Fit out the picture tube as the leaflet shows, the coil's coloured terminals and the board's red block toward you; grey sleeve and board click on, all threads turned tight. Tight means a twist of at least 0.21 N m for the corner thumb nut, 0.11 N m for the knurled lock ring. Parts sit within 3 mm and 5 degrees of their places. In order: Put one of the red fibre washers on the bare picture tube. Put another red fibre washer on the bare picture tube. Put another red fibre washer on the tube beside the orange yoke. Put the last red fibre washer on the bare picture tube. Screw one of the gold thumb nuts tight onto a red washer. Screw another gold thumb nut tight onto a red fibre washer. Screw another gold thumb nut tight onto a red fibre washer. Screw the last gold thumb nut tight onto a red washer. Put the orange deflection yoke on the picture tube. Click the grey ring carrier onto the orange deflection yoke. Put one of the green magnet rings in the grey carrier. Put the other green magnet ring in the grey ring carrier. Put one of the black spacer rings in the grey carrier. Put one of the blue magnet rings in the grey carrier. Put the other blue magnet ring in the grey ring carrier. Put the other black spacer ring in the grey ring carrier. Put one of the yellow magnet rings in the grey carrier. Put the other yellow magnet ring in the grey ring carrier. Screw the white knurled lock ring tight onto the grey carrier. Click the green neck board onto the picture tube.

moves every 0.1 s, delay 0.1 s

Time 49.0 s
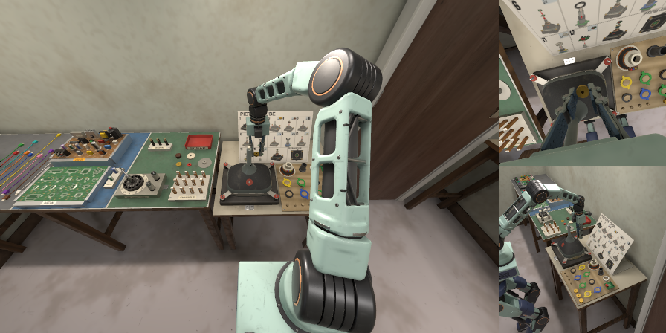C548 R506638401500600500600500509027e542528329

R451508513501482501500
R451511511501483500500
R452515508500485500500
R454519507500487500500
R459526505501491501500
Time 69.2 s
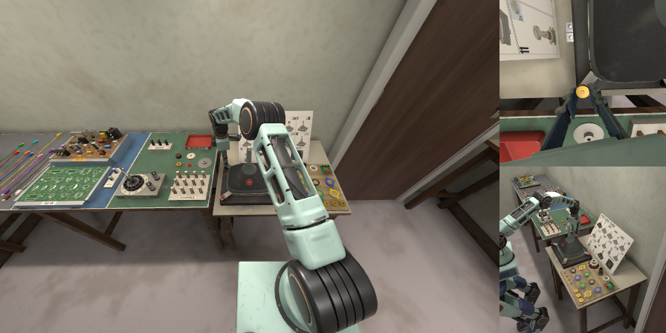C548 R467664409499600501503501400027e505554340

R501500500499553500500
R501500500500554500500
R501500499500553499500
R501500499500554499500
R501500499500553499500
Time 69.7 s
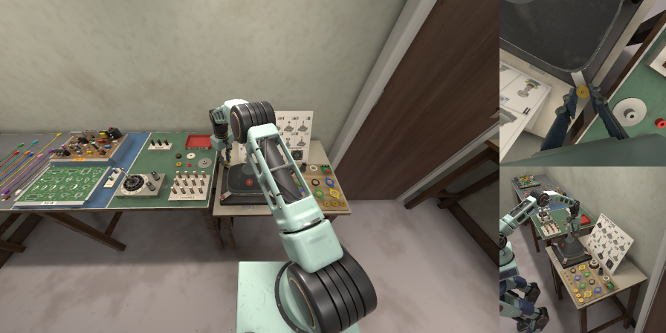C548 R467664409499600500423499436027e501554338

R500500499500553499500
R500500499500554499500
R500500499500553500500
R500500499500553500500
R500500499499554500500
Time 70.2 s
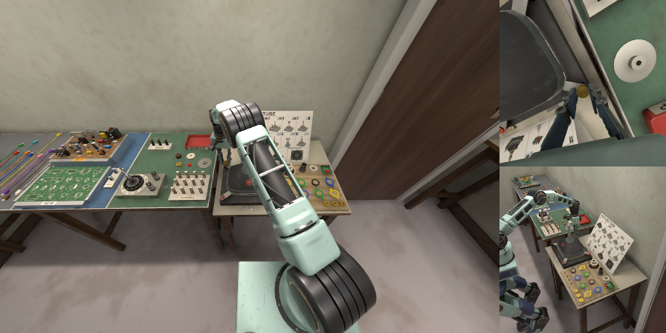C548 R467664409499600500405499531027e495554336

R500500500499554500500
R500500500500553499500
R500500499500553499500
R500500500500554500500
R500500500500553500500
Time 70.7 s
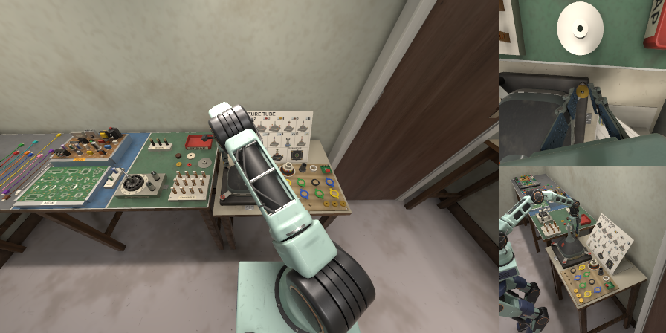C548 R467664409499600500477500597027e490556333

R500500500500553499500e487506494
R500500500500554499500
R500500500500554500500
R500500500500554500500
R500500500500550499500
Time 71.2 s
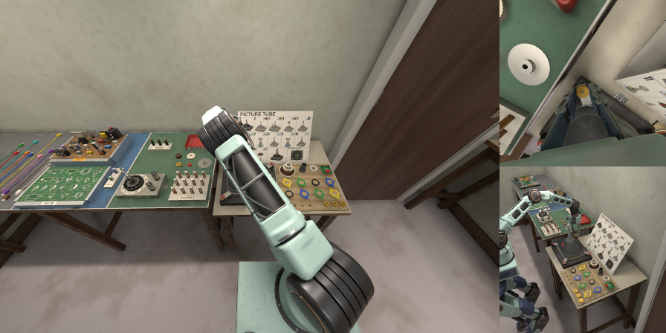C548 R467664409499600500570501571027e484558331

R500500500500531499500
R500500500500510500500
hold
hold
R501500500500500500510
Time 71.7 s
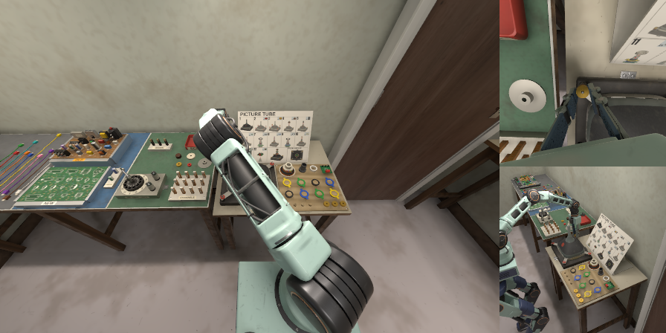C548 R467664409499600500595501531027e482560330

hold
hold
R500500500
R500500500500488500500
R500500500500466500500
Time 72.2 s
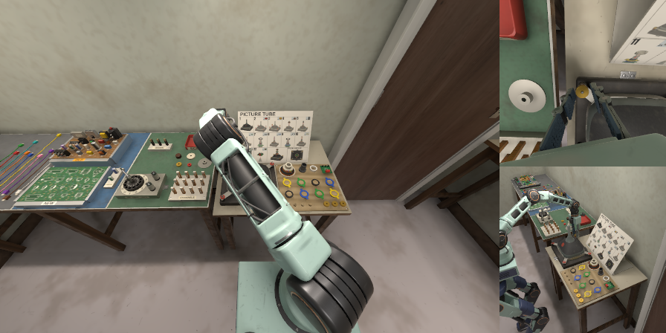C548 R467664409499600500594501533037e482560330

R500500500500451500500
R499500500500447500500
R500500500500447500500
R500500500500447501500
R500500500500446501500
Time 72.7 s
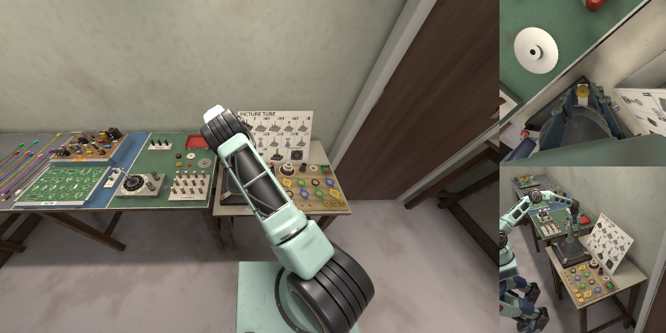C548 R467665409500600500531500595037e486557332

R500500500500446500500
R500499500500447500500
R500499500500447500500
R500500500500447500500e506499503
R499501500500446500500
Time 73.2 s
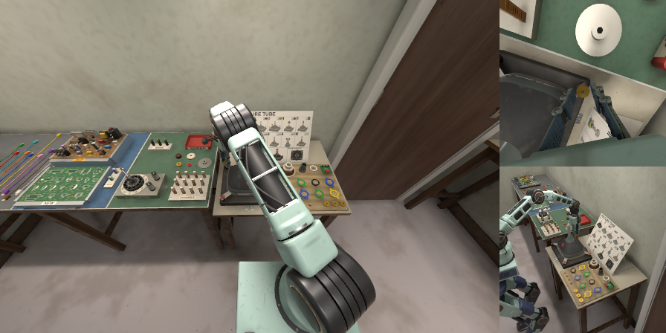C548 R467664409500600500435500576037e491555334

R500500500500447500500
R501499500500447500500
R500500500500447500500
R499500500500447500500
R500500500500446500500
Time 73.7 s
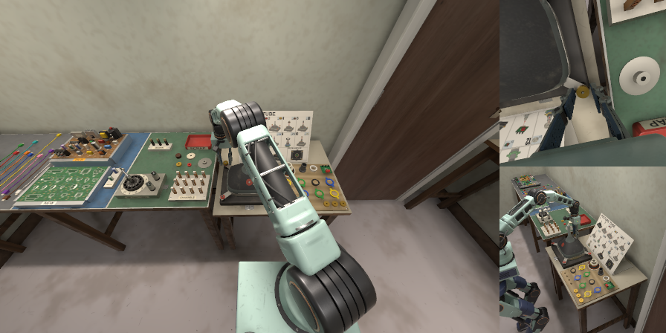C548 R467664409500600500401500485037e496554336

R500500500499447500500
R500500500499447500500
R501500500500447500500
R500500500500447500500
R500500500500447500500
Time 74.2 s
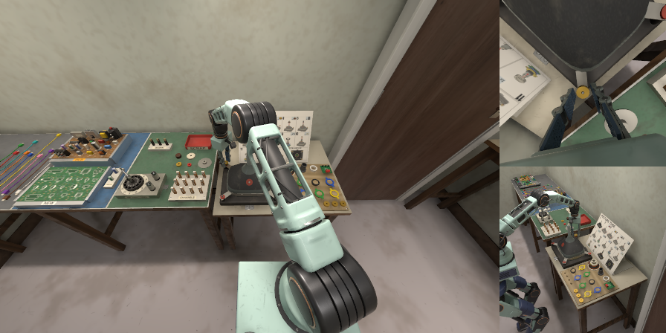C548 R467664409500600500460500408037e502554339

R500500500500447500500
R500500500500447501500
R500500500500446500500
R500501500500447500500
R500500499500447500500
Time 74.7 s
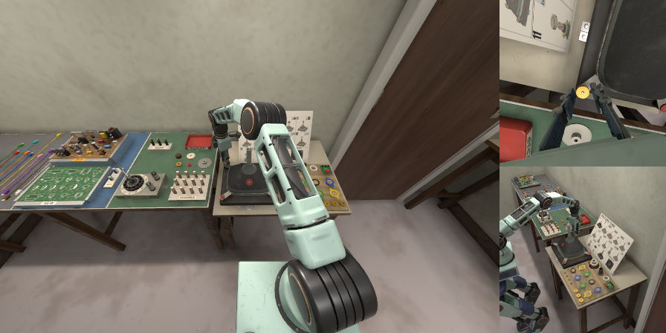C548 R467664409500600501557501418037e508555341

R501500500500446500500
R500500500500446500500
R500500500500447500500
R499500500500447500500
R500500500500447500500
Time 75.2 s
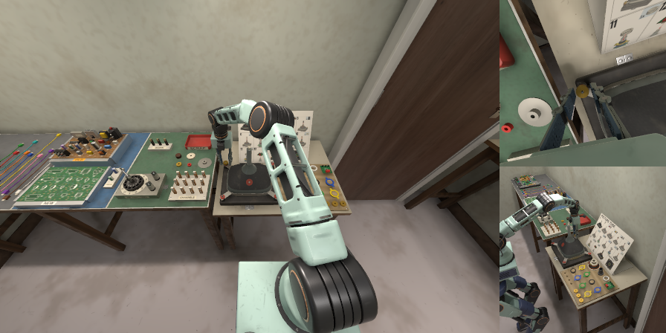C548 R467664409500600501600500505037e514557344

R500500500500458500500
R500500500500480500500
hold
hold
hold
R500500500500500500480
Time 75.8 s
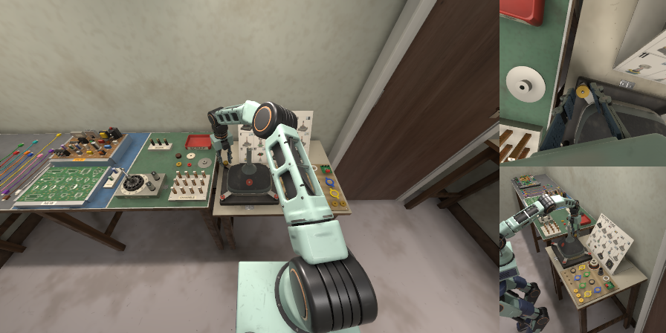C548 R467664409500600500586500551037e516559345

hold
hold
R500500500
hold
hold
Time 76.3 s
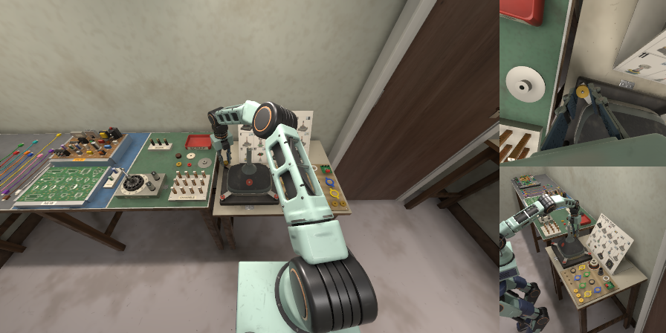C548 R467664409500600500586500551027e516559345

R500500500500513501500
R500500500500534501500
R500500500500548500500
R500500500500552500500
R500500500500553500500
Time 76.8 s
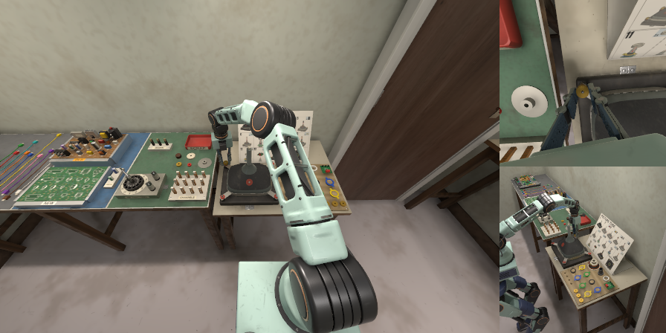C548 R467664409499600501600501509026e514558344

R500500500500554500500
R500500500500554500500
R501500500500553500500
R501500500500554500500
R501500500500554500500
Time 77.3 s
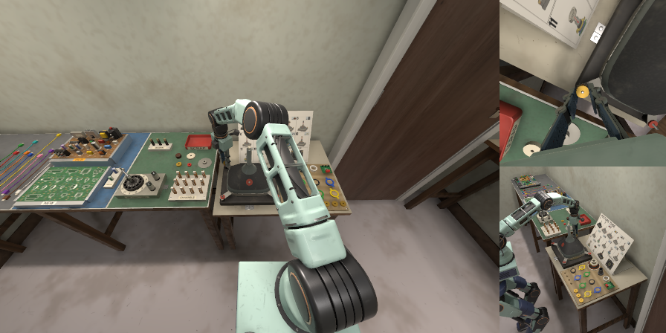C548 R467664409499600501561501421026e509555342

R501500500500553500500
R501500500500553500500
R501500500500553500500
R501500500499553499500
R501500500499554499500
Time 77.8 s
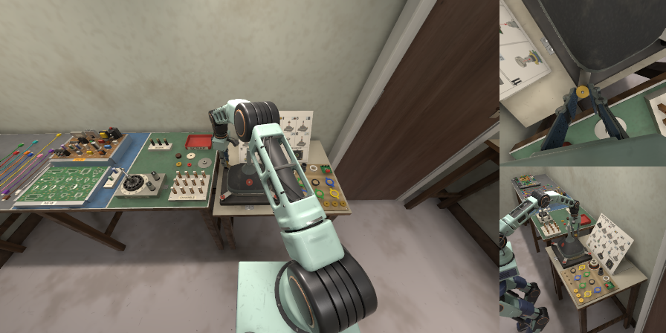C548 R467664409499600501466500406026e503554339

R501500499500554500500
R501500499500553500500
R501500499500553500500
R501500499499554500500
R500500499499554500500
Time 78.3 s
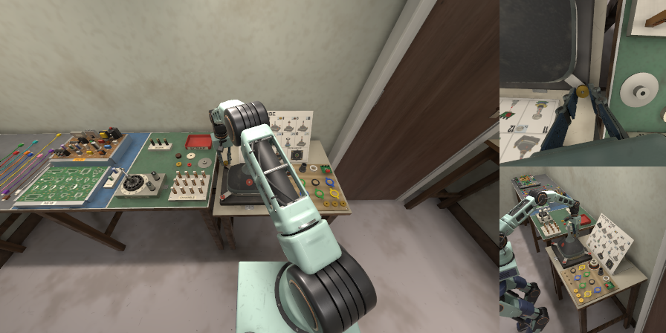C548 R467664409499600501402500480026e498554337

R500500499500554500500
R500500499500553500500
R500500499500552499500
R500500499500553500500
R500500499500553500500
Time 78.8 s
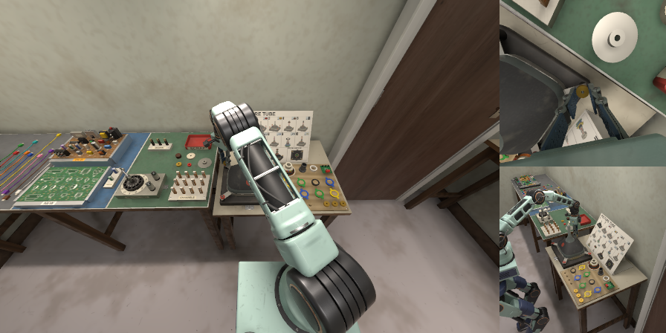C548 R467664409499600500431499572026e492555334

R500500499499554500500
R500500500499553500500
R500500500499553499500
R500500500500548499500
R500500500500539500500
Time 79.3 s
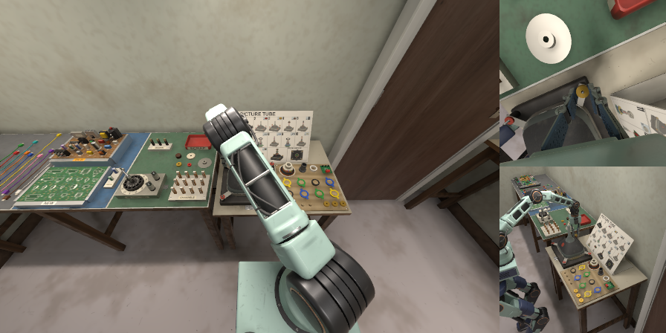C548 R467664409499600500525500597026e487557332

R500500500500534500500
R500500500500532500500
R500500500500531500500
R500499500500532500500
R500499500500525500500
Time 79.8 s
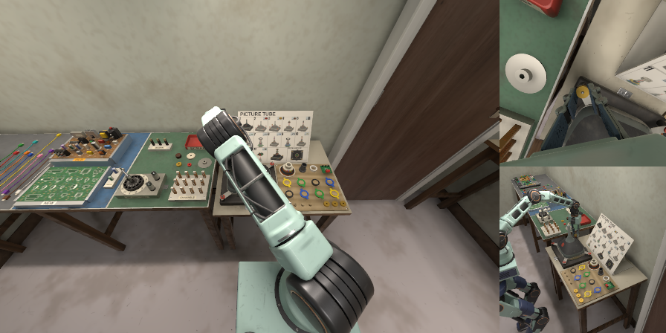C548 R467665409499600500578501563026e484559331

R500499500500513499500
hold
R500499500500501500500
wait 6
R500498500500501500511
hold
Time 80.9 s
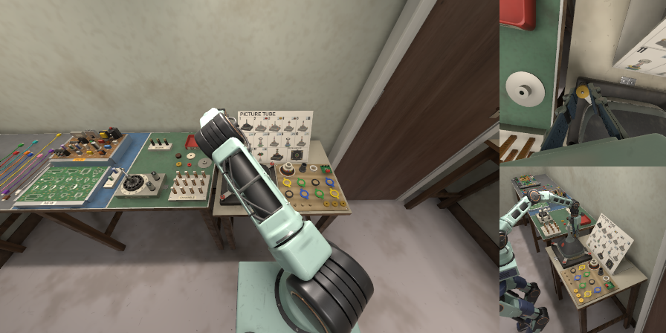C548 R467665409500600500590500544026e483559330

hold
R500500499500500500500
hold
hold
hold
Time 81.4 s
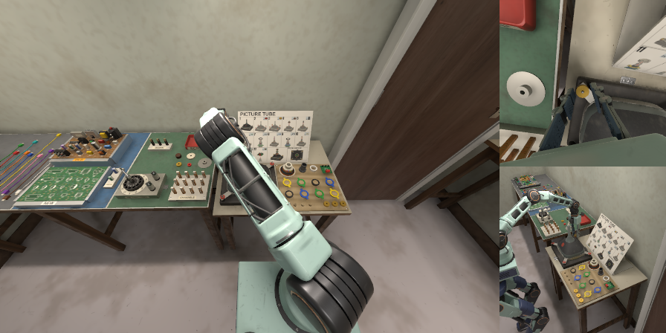C548 R467664409500600500590500543038e482559330

hold
hold
R501501500
hold
R500501500
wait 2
R500491500
R501479500
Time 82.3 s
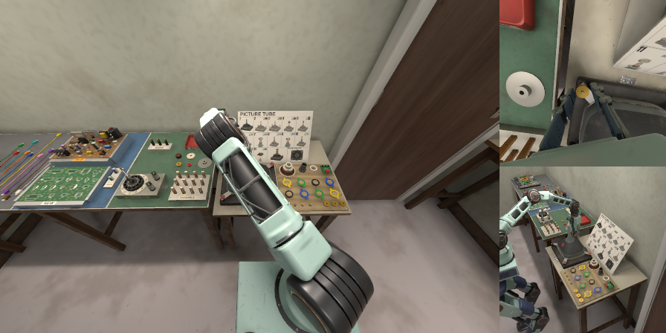C548 R467665409500600500590500543038e482559330

R506466500500497500500
R513459498500493500500
R525459497500486500500e510469491
R537465496500478500500
R546476494499469500500
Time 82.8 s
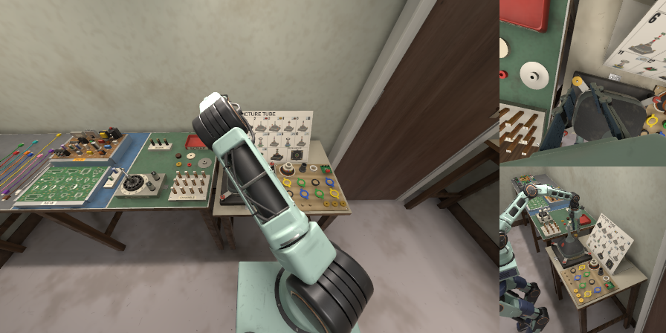C548 R473647408500600501585500553038e485547326

R550485492499462500500
R552492490500457500500
R552496488500455500500
R551500485499454499500
R552503483499453499500
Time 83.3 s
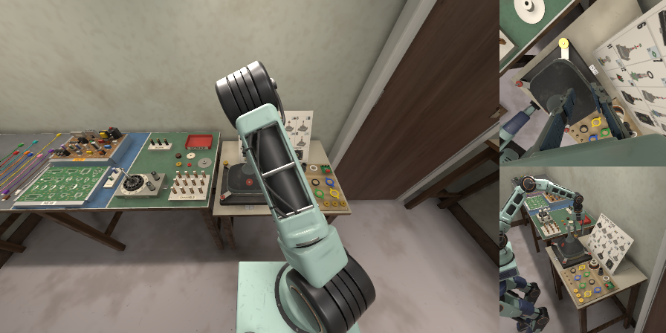C548 R500639403499600501528500596038e501530324

R550505481500453500500
R549506480500453500500
R548508478500453500500
R548510476500453499500
R547511474500453499500
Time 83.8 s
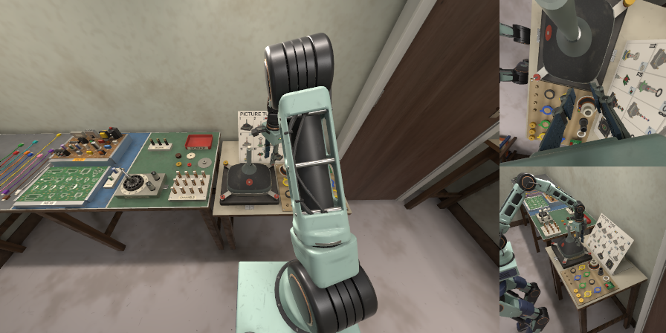C548 R528642392499600501443499582038e520520321

R545512473499453500500
R545514473499453500500
R545515473500453500500
R544515473500453500500
R545516473500453499500
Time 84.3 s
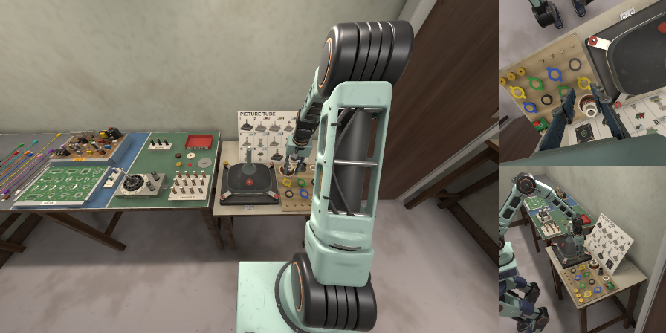C548 R553649378500600501400500508038e540516318

R545517474500453499500
R544518474499455500500
R543519474499460500500
R543520473500466500500
R542521475501474500500
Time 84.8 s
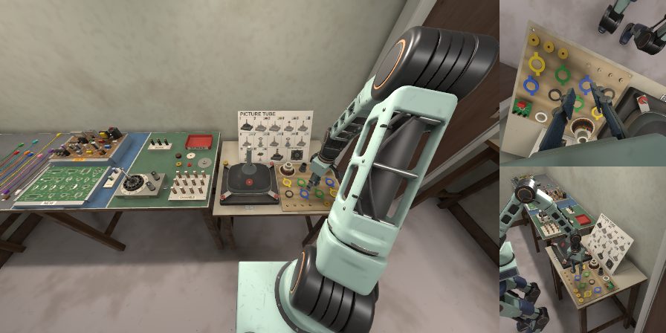C548 R577659363500600500428500431038e561518313

R539522477500483500500
R529520482500491499500
R518515489500496499500
R509508494
hold
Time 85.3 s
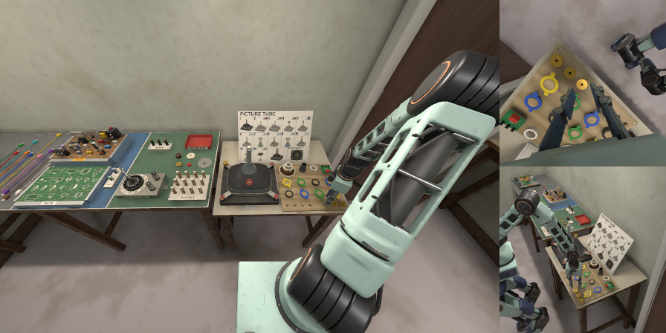C548 R594669352500600501451501413038e577524310

R500500500
hold
R500501500
R499506500
R499511500
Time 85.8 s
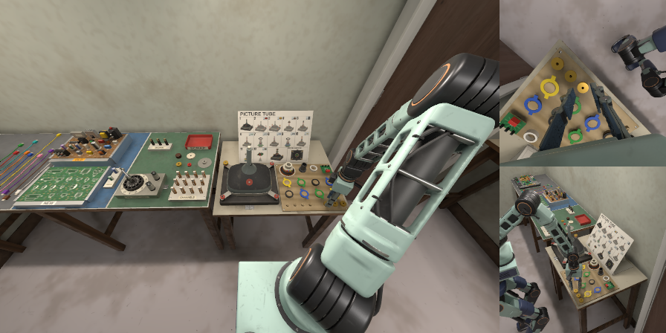C548 R595670352500600501451501413038e577525310

R499513501
R500511501
R500509500
R501507500
R500504500
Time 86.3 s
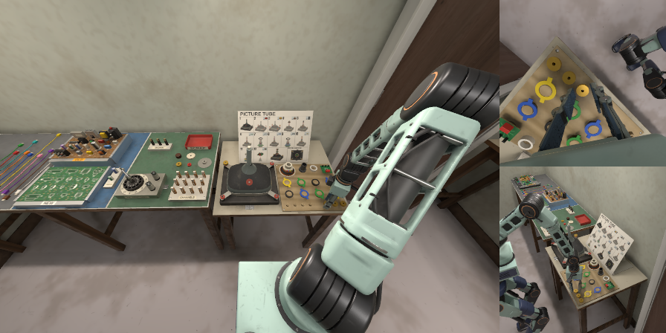C548 R595676352500600500451500413038e579529313

R500501500
hold
R500500500500500500486
R500500500
hold
